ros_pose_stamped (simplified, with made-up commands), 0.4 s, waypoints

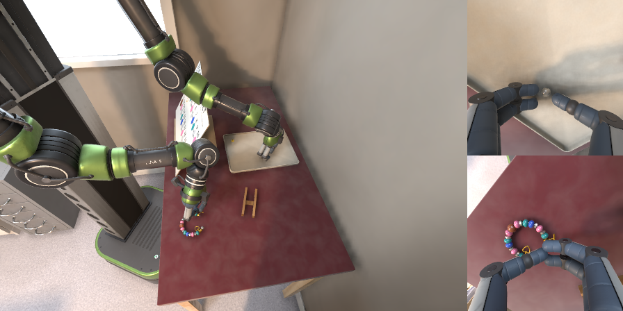R 411 -35 42, 0 -4 -100, 11 99 -4, 0, tips 0 -5 129, 12 5 130, -12 5 130. L 573 324 7, -2 -5 -100, 37 93 -5, 18, tips 0 18 129, 12 -17 130, -12 -17 131. Base. Camera 625 -303 732, -20 61 -77, 94 35 2
right_pose: {position: {x: 0.4114, y: -0.0346, z: 0.0420}, orientation: {x: -0.054, y: -0.998, z: 0.019, w: 0.001}}
right_gripper: {position: 0.0000}
right_thumb: {thumb_x: 0.0000, thumb_y: -0.0051, thumb_z: 0.1287}
right_index: {index_x: 0.0115, index_y: 0.0051, index_z: 0.1301}
right_middle: {middle_x: -0.0115, middle_y: 0.0051, middle_z: 0.1299}
left_pose: {position: {x: 0.5726, y: 0.3240, z: 0.0073}, orientation: {x: -0.188, y: -0.982, z: 0.026, w: 0.003}}
left_gripper: {position: 0.0178}
left_thumb: {thumb_x: 0.0000, thumb_y: 0.0181, thumb_z: 0.1293}
left_index: {index_x: 0.0115, index_y: -0.0167, index_z: 0.1303}
left_middle: {middle_x: -0.0115, middle_y: -0.0168, middle_z: 0.1309}
base: {forward: 0.0000, left: 0.0000, turn_left: 0.000}

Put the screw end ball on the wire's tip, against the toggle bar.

right_pose: {position: {x: 0.4117, y: -0.0342, z: 0.0420}, orientation: {x: -0.054, y: -0.998, z: 0.019, w: 0.001}}
right_thumb: {thumb_x: 0.0000, thumb_y: -0.0041, thumb_z: 0.1281}
right_index: {index_x: 0.0115, index_y: 0.0043, index_z: 0.1294}
right_middle: {middle_x: -0.0115, middle_y: 0.0042, middle_z: 0.1295}
left_pose: {position: {x: 0.5725, y: 0.3246, z: 0.0034}, orientation: {x: -0.188, y: -0.982, z: 0.027, w: 0.004}}
left_gripper: {position: 0.0070}
left_thumb: {thumb_x: 0.0000, thumb_y: 0.0131, thumb_z: 0.1293}
left_index: {index_x: 0.0115, index_y: -0.0117, index_z: 0.1303}
left_middle: {middle_x: -0.0115, middle_y: -0.0102, middle_z: 0.1300}
base: {forward: 0.0000, left: 0.0001, turn_left: 0.000}
